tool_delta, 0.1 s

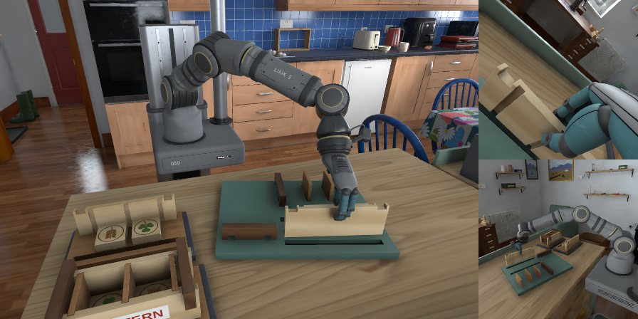R 197 349 462, 0 100 0, 0 0 -100, 7, tips 13 27 104, 18 47 105, 3 47 105. Base. Camera 444, 0 45 89, 100 0 0

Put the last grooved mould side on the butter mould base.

R450506463503501497493t501512496i499491497m500496498 B500500500
